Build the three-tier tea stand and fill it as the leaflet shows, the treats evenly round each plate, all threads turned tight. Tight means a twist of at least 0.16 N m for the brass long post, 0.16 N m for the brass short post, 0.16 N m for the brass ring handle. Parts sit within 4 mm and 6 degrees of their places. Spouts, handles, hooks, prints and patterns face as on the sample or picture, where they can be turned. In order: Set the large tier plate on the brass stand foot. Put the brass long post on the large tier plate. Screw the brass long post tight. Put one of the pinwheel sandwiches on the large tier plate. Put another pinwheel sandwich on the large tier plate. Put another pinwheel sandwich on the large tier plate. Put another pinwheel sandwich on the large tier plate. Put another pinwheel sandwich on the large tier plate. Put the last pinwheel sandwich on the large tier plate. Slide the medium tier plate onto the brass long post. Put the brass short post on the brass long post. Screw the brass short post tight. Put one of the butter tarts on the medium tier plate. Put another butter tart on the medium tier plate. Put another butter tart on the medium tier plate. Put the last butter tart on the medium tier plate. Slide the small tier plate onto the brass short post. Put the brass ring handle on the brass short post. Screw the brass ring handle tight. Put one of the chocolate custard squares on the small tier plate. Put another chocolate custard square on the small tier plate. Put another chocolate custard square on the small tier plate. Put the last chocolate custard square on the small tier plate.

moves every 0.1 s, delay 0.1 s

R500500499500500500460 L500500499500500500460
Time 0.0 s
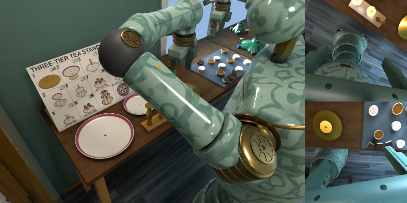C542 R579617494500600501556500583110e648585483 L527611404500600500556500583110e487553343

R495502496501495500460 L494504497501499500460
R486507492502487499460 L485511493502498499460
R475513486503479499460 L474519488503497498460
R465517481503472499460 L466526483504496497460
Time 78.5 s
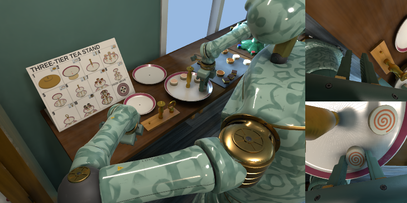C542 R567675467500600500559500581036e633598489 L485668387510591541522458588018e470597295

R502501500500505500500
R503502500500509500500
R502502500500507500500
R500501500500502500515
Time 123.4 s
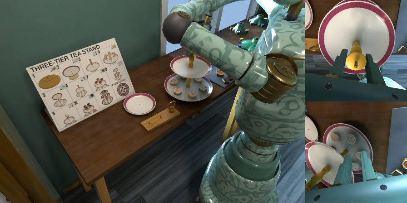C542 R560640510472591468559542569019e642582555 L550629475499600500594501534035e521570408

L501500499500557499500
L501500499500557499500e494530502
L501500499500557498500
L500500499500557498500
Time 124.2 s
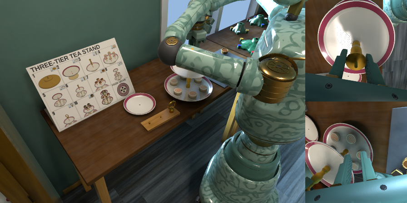C542 R560640510472591468559542569019e642582555 L550629475500600501521501402035e518591411

L500500500500557500500e501509502
L500500500500557500500e500500500
L500500500500556500500e500499500
L500500500500556500500e500500500
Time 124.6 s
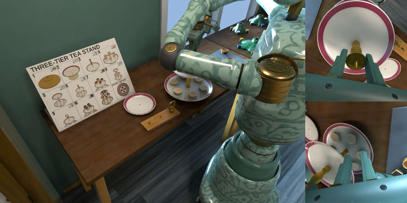C542 R560640510472591468559542569019e642582555 L550629475500600500440500420035e519596412

L500500500500557500500e500501501
L500500500500557500500e500501500
L500500500500557500500e501501501
L500500500500553500500e500499500
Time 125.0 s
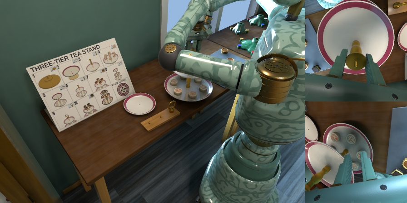C542 R560640510472591468559542569019e642582555 L550629474500600500400500492035e519596412

L500500500500534500500
hold
hold
hold
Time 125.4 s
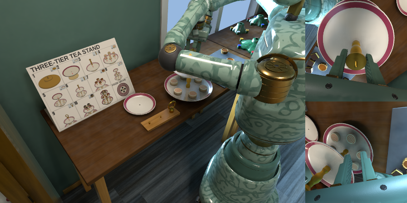C542 R560640510472591468559542569019e642582555 L550629475500600500409500542035e519596412

L501500500500500500510
L501500500500500500509
hold
hold
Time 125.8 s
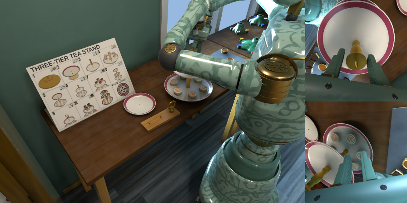C542 R560640510472591468559542569019e642582555 L550629475500600500409500542044e519597412

L500500500500487500540
L500500500500463500540
L500499500500447500540
L501499499500442500517
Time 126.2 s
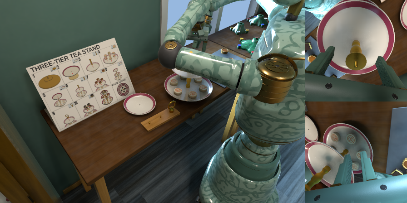C542 R560640510472591468559542569019e642582555 L550629475500600500400500507086e519594412

L501499499500442500500
L500499499500441500500
L500499500500441500500
L500499500500442500500
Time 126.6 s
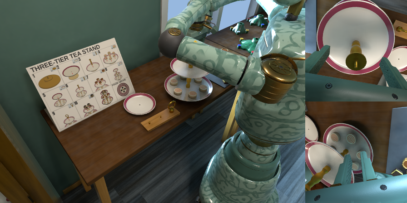C542 R560640510472591468559542569019e642582555 L550629475500600500431500428100e518582409

L501499500500442500500
L501499499500442500500
L501499499500441500500
L500499499499441500500
